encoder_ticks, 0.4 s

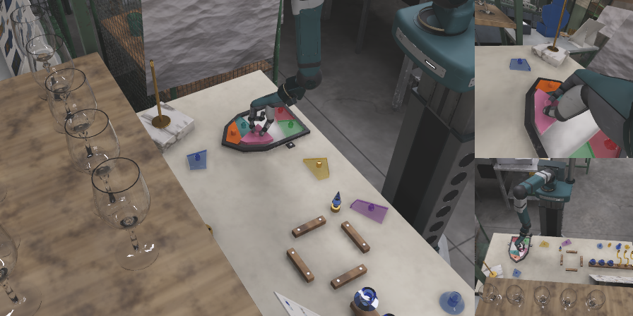R joints 22 71 115 -50 37, 516 -146 49, 32 26 -91, 64 -77 1, 5, tips 15 32 124, 16 59 126, 7 45 63. Torso joints 892. Camera 989 911 1151, -24 -64 -73, -93 37 -1
2294,2860,3359,1476,2468,5,15,32,124,16,59,126,7,45,63,892

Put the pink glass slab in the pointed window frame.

2296,2883,3344,1469,2467,0,16,43,121,17,48,123,7,45,64,892
